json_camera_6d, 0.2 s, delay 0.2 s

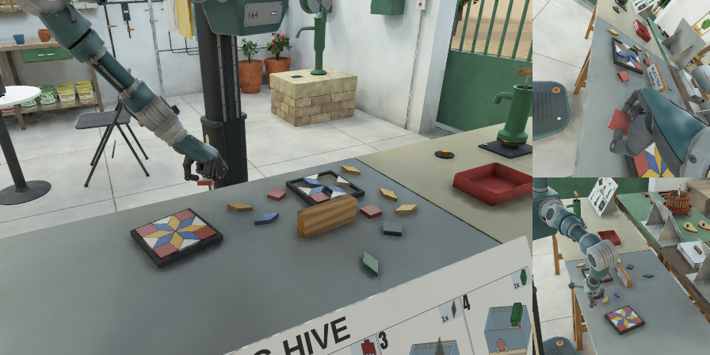R -158 12 1005, 2 90 44, 100 -1 -4, 21, tips 17 22 107, 17 70 108, 6 45 62, -10 42 56, -22 41 51. Base. Camera 1312, -3 -89 -45
{"arm": {"position": [-0.158, 0.012, 1.005], "rotation": [0.036, -0.437, 0.899, 0.999, -0.006, -0.043], "gripper": 0.021, "thumb": [0.017, 0.022, 0.107], "index": [0.017, 0.070, 0.108], "middle": [0.006, 0.045, 0.062], "ring": [-0.010, 0.042, 0.056], "little": [-0.022, 0.041, 0.051]}, "base": [0.000, 0.000, 0.000]}

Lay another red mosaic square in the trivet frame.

{"arm": {"position": [-0.091, -0.001, 1.013], "rotation": [0.333, -0.415, 0.846, 0.943, 0.136, -0.304], "gripper": 0.006, "thumb": [0.017, 0.026, 0.105], "index": [0.018, 0.064, 0.106], "middle": [0.006, 0.045, 0.062], "ring": [-0.010, 0.044, 0.055], "little": [-0.021, 0.041, 0.052]}, "base": [0.000, 0.000, 0.000]}
